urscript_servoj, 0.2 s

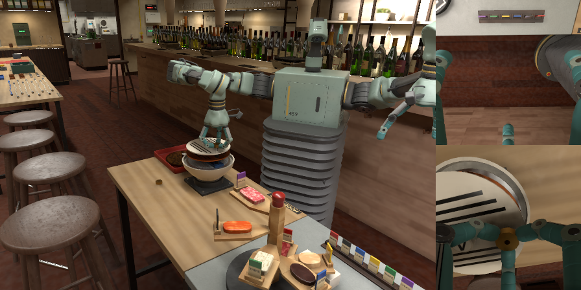R joints 109 53 -100 122 -112 107 -164, 409 -243 965, 0 0 -100, 95 31 0, 22, tips 0 -20 132, 16 9 131, -16 9 132. L joints 127 44 -108 70 -119 135 -115, 527 364 1141, 0 0 -100, 0 -100 0, 142, tips 0 82 147, 71 -41 147, -71 -41 147. Torso joints 305. Base. Camera 1375 259 1411, -82 -43 -37, -46 89 0
servoj([1.9069, 0.9226, -1.7498, 2.1276, -1.9487, 1.8697, -2.8637]) # right
rq_move(216) # right
set_thumb([0.000, -0.020, 0.132]) # right
set_index([0.016, 0.009, 0.131]) # right
set_middle([-0.016, 0.009, 0.132]) # right
servoj([2.2101, 0.7729, -1.8804, 1.2304, -2.0781, 2.3617, -2.0114]) # left
rq_move(0) # left
set_thumb([0.000, 0.082, 0.147]) # left
set_index([0.071, -0.041, 0.147]) # left
set_middle([-0.071, -0.041, 0.147]) # left
set_torso([0.305])
set_base([0.000, 0.000, 0.0000])

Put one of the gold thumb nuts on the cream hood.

servoj([1.8952, 0.9228, -1.7520, 2.1330, -1.9563, 1.8590, -2.8537]) # right
rq_move(244) # right
set_thumb([0.000, -0.014, 0.129]) # right
set_index([0.010, 0.005, 0.128]) # right
set_middle([-0.010, 0.005, 0.128]) # right
set_base([0.000, 0.000, 0.0002])
